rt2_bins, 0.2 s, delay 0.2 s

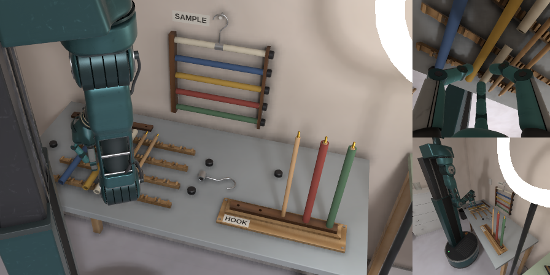R 30 324 801, 0 0 -100, 84 -54 0, 34, tips 0 -25 152, 22 13 152, -22 13 152. Base. Camera 43 -745 1759, 23 73 -64, 96 -28 2

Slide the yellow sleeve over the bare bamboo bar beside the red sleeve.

0 128 128 123 127 129 129 196 128 128 128 128 128 128 128 128 128 128 128 128
